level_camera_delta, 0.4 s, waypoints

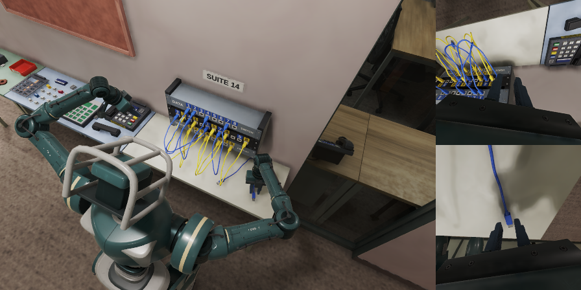R 226 1125 540, -2 97 -23, 99 0 -10, 26. L -332 819 762, 33 90 28, -65 0 76, 26. Base. Camera 1929, 3 81 59, 100 -4 0

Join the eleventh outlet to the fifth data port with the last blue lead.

R499530491498501501500 L500500500 B500500500
